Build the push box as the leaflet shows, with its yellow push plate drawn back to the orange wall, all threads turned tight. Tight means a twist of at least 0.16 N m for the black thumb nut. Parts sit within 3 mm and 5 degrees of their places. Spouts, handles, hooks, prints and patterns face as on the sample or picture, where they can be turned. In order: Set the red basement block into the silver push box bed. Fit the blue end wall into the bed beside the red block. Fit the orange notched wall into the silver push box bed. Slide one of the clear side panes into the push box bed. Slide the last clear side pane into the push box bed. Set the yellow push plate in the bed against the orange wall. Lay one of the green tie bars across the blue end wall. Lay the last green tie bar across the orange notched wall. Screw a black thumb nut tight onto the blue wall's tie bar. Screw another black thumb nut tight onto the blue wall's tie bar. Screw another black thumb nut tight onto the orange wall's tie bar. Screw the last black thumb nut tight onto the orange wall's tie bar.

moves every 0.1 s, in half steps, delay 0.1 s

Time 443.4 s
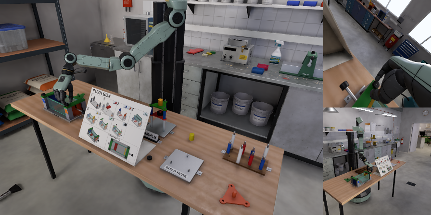C530 R358651527500600500471500404017t519531649i520582650m508552589r486549579e445599580

R470506504
R474506466i500497500
R478500444r500500501
R502500466
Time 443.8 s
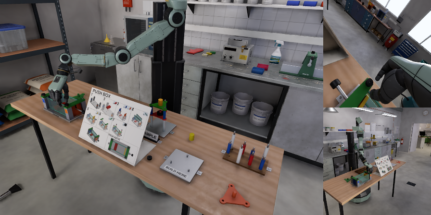C530 R353652524501600500471500404017t519531649i520582651m508552589r486549579e440592578

R528498498i500499499
R542500516
R544502496t504499500
R540504472t506499500
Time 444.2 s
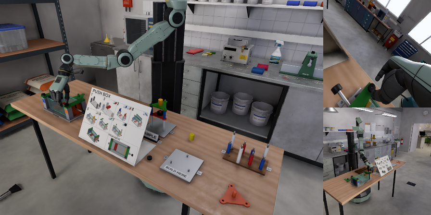C530 R359651522499600500470500404018t516529649i520580650m508552589r486549580e445598577

R534504502
R530504554t504503499
R498502550t500501500
R464498516t499501500
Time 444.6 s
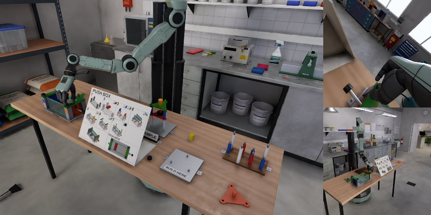C530 R363652527499600500470500404016t522531648i520581650m508552589r486549580e450604580

R456498512t498500500
R460502528
R468506508
R474504472i500497500
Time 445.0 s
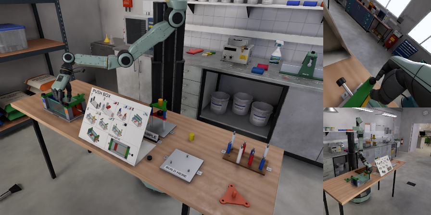C530 R356652529500600500471500404017t520531649i520582650m508552589r486549580e444597581

R478496448i500499500
R498498464
R524500494
R540502514
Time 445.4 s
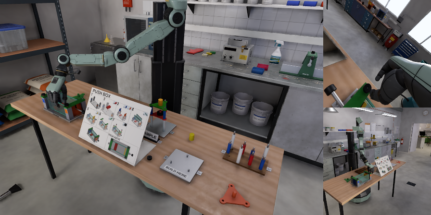C530 R354652522500600501471500404016t517532648i520581650m508552589r486549580e441592577

R544502498
R540502472t504500501
R536502498
R532504550t503504500
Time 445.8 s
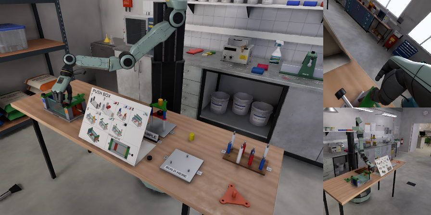C530 R363651521499600500471500404017t520530649i520581650m508552589r486549580e449602577

R502502552t500501500
R466498516
R454498510
R458502528
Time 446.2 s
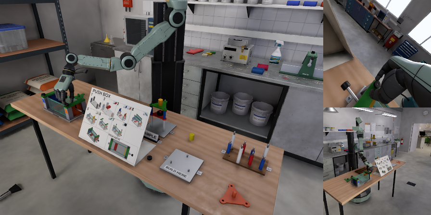C530 R359651527500600500471500404017t520531649i520583650m508552589r486549580e445599580

R468506512t499500500
R474502476
R478496448
R498498460
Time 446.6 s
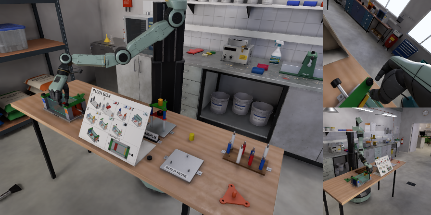C530 R352652524500600500471500404016t519531649i520581650m508552589r486549580e439589577

R524500490
R538502512
R542502500t504499500
R540502472t505500500
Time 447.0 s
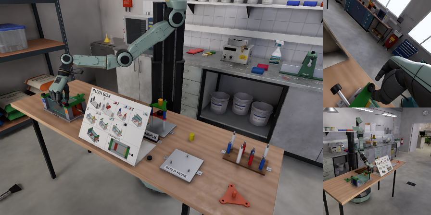C530 R358652523500600500470500404018t516529649i520581650m508552589r486549580e445598577

R538502494t506502500
R534504546
R504502554t500501500
R468498520
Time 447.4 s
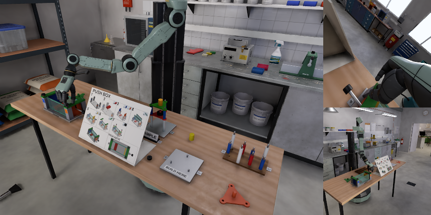C530 R364652527499600500470500404017t522531649i520581650m508552589r486549580e450605580

R456498510t498500500
R458502526
R466506514
R472504480i500496500
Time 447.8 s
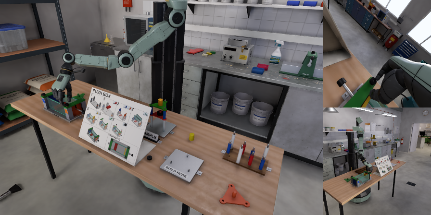C530 R355652529500600500471500404017t520531649i520582650m508552589r486549580e443596581

R476498448
R494498458
R522498488
R538500512i500500499
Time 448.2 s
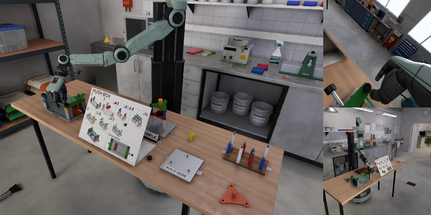C530 R354652522500600501471500404016t517531649i520581650m508552589r486549580e441592577

R534504518
R520512514t504501500i500501500
R506512508
R500508502t500501500
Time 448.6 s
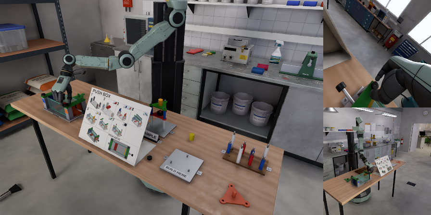C530 R359653525500600500471500404016t520531649i520581650m508552589r486549580e445599579

hold
Rt499500500
Rt499501500
Rt499504500i500496500
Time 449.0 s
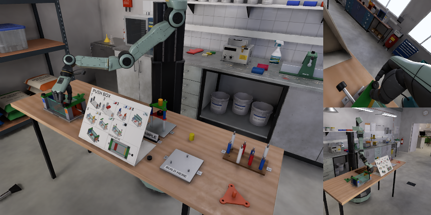C530 R359653525500600500470500404016t520532649i520581650m508552589r486549580e445599579

R500502500t499505500i500495500
Rt499506500i500495500
Rt500506500i500495500
Rt500504499i500497499
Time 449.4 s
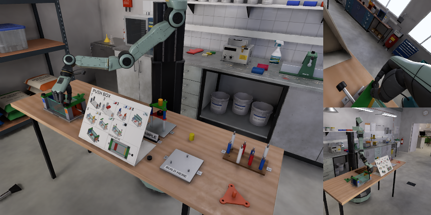C530 R359653525500600500470500404010t519536649i520577651m508552589r486549580e445599579

Rt501510497i502489497m500500498r500500498
Rt502518494i503482494m500500496r500500496
Rt502522492i504479492
Rt502521493m500500496r500500497
Rt502522493i504478493m500500496r500500497
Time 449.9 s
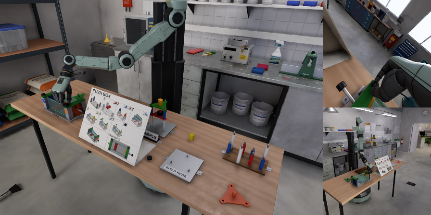C530 R358653525500600500470500404007t520538648i521575650m508552586r486549576e445599579

Ri503478493m500500496r500500497
Rm500500496r500501497
Rm500500496r500501497
R502502500500518500500
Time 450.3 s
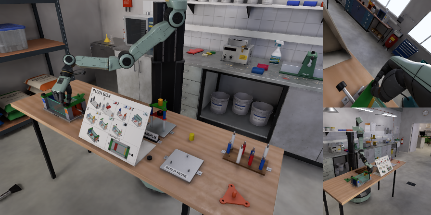C530 R358653525500600500470500405006t520538648i521575650m508552581r486549573e445599579

R500502500500544500500m500500497r500501497
R500502500500560500500
R500502500500566502500t505522493m500501498r500501497
R500502500500568502500
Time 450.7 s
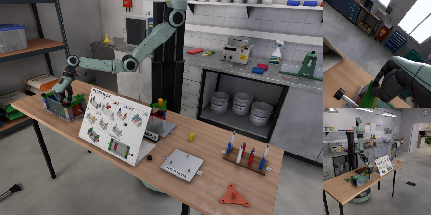C530 R359653525501600500440500420006t515539648i522574650m508553577r486551569e455609578

R498500502500566500500t510522493m500501499r500501499
R498500502500562500500
R498500502502540502500t513521494i502480493
R500500502502514502500
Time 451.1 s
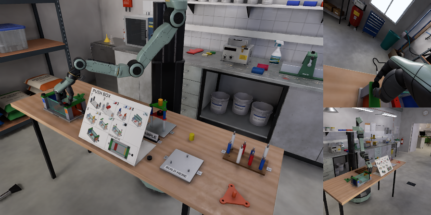C530 R359653524501600499412500452006t513539648i522574650m508554576r486552567e461613575

hold
Rt513521494i502481494
R500500502500504500500t514520494i502482494
R500500502500526500500
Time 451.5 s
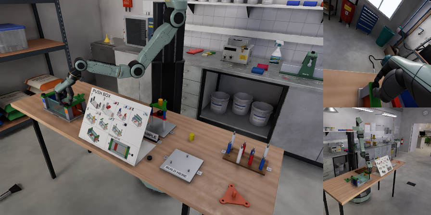C530 R359653525500600500409500458007t514538648i521574650m508554576r486552567e462613575

R500502502500552500500i502483494
R502500502502558500500t514519494
R504500494500536500500i502485495
Rt512520493i503482494
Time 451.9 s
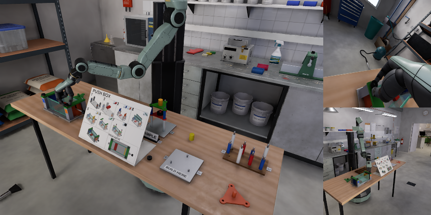C530 R358653526500600500401500490006t516539648i521573649m508554576r486552567e464613571

R504500490t513522493
hold
R504500488500506500500
R504502488500530500500
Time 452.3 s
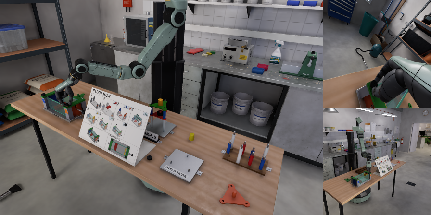C530 R358653526500600500400500493005t516539648i521573650m508554576r486552567e464613571

R502502488500556498500
R502500490500554498500
R502500488500528500500t517521493
Rt507518494i503482493
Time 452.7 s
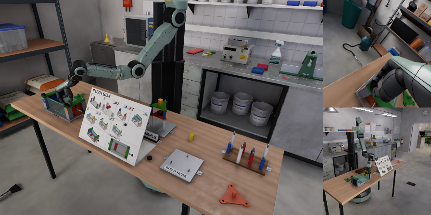C530 R359654527500600500403500523003t514541647i521572649m508554576r486552567e463611566

Rt507516495i503483494
Rt507515495i503484494
Rt505508498i501491497
R500498486t502501500i500499500
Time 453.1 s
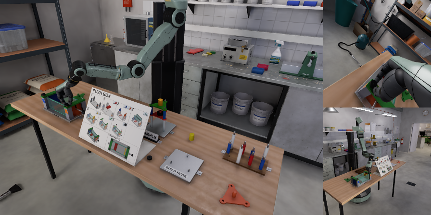C530 R359654527500600500404500527002t513542647i521572649m508554576r486552567e462610565

R500496486t502499500i500501500
hold
Rt503500500i500499499
R500496494t502500500i500498499
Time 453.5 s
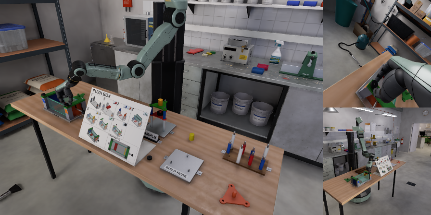C530 R359653525500600500404500527008t512538647i521577650m508554576r486552567e462610565

R500496496t502497500i500501499
Rt505491501i499506500m500499506r500498505
Rt507488501i499509500m500499505r500499506
Rt505492501m500499506r500499506
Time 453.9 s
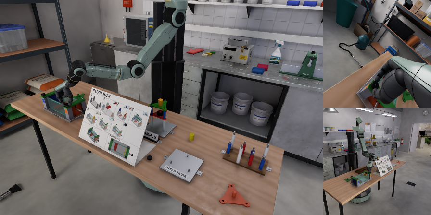C530 R359653525500600500403500526015t516533648i520581650m508553579r486550570e462610565

Rt502497500i500502500r500499506
Rm500500507r500499505
Rm500500507r500499505
R500498502
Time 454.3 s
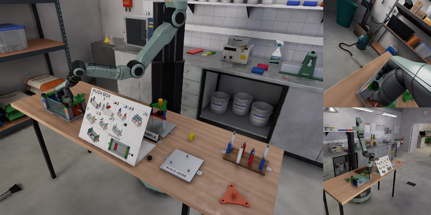C530 R359653525500600500403500526022t519527648i520585650m508552586r486549578e462610565

hold
hold
R502480500
R506460496
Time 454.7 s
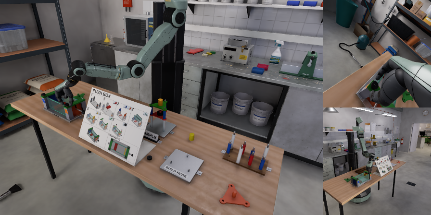C530 R359652525500600500403500526022t519527648i520585650m508552589r486549580e462610565

R522446476502494502500
R544442454504488504500
R560450438506484506500
R568464428506482506500
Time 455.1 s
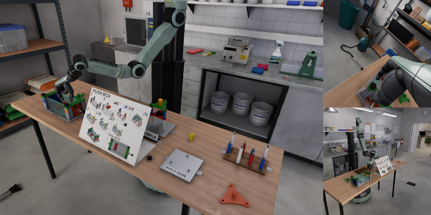C530 R365640518497600501402497520022t519527648i520585650m508552589r486549580e466611561

R572472424506480506500
R572476426508480506500
R574480426508480506500
R576482426506480506500
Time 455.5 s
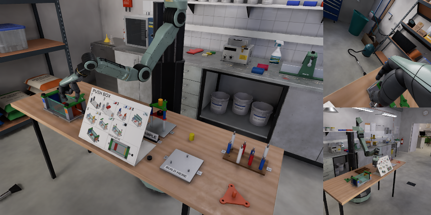C530 R381634502491599506401491505022t519527648i520585650m508552589r486549580e475614555

R578486428506480506500
R580490430508478506500
R580492432508478504500
R582494432508480504500
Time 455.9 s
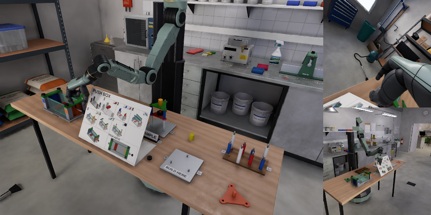C530 R398631486484598510402486488022t519527648i520585650m508552589r486549580e485615549

R582498434508480504500
R584500434508478504500
R586502438510478504500
R588506438510478504500
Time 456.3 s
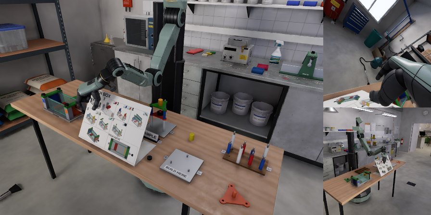C530 R416630471479597513406483471022t519527648i520585650m508552589r486549580e494616544

R588508440510478502500
R588508440510478502500
R588508440510478504500
R588508442510480504500
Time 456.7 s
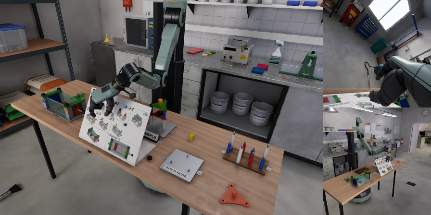C530 R436632458473595517413484454022t519527648i520585650m508552589r486549580e503615540

R588508442510480502500
R588508444510478502500
R590508444510478502500
R592508444510480502500
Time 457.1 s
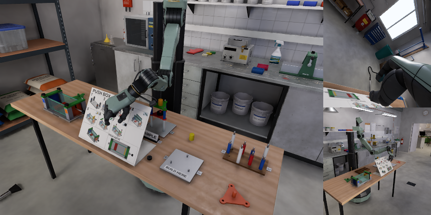C530 R453634447468593520420486441022t519527648i520585650m508552589r486549580e509613535

R592506448510482502500
R592508452512482502500
R594516460512482502500
R594530474512480504500
